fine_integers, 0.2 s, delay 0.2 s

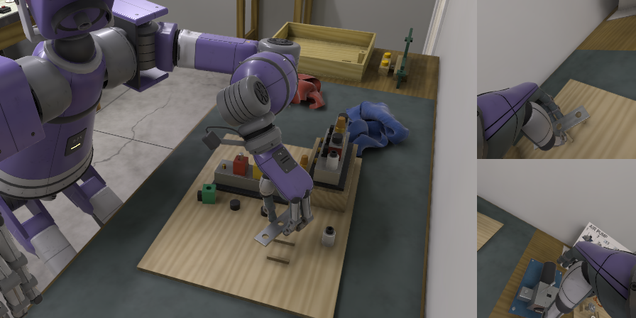R 417 -376 247, 0 0 -100, 100 0 0, 96, tips 15 -12 123, 21 106 124, 4 106 125, -13 107 122. L 551 25 68, 0 0 -100, -99 14 0, 21, tips 15 -27 124, 24 -64 126, 6 -64 125, -10 -41 57. Base. Camera 790 -486 603, -44 68 -58, 84 55 0
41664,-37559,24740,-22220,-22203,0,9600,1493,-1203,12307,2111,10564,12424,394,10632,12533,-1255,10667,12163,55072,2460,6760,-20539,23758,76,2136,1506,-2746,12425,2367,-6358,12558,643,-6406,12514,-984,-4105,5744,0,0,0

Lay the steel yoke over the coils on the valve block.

41648,-37525,24762,-22224,-22207,1,9600,1492,-1200,12307,2112,10562,12425,393,10631,12533,-1256,10666,12164,52276,5394,9397,-16934,26514,61,673,1706,-4146,12125,2258,-5594,12350,608,-5728,12251,-987,-4278,5588,-14,-4,1
